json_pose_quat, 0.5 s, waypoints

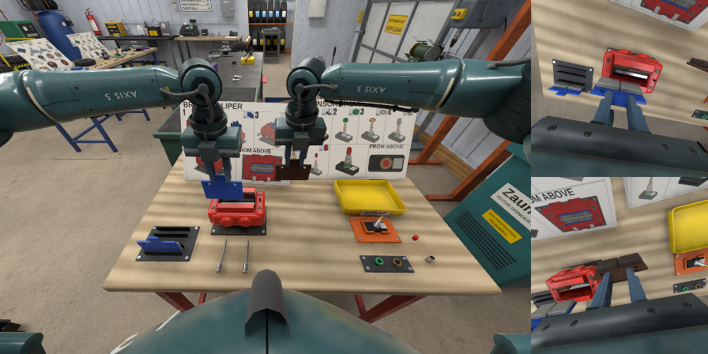R 507 -76 1107, 12 -1 -99, 0 -100 1, 26. L 437 110 1114, -1 1 -100, -2 -100 -1, 25. Base. Camera 113 0 1412, 73 0 -68, 1 -100 0
{"right": {"position": [0.507, -0.076, 1.107], "rotation": [0.005, 0.998, -0.002, 0.058], "gripper": 0.026}, "left": {"position": [0.437, 0.110, 1.114], "rotation": [0.004, -1.000, 0.011, 0.003], "gripper": 0.025}, "base": [0.000, 0.000, 0.000]}

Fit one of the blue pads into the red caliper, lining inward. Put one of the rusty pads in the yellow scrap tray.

{"right": {"position": [0.527, -0.190, 1.082], "rotation": [0.008, 0.995, -0.009, 0.097], "gripper": 0.020}, "left": {"position": [0.439, 0.087, 1.103], "rotation": [0.002, -1.000, 0.011, 0.002], "gripper": 0.000}}
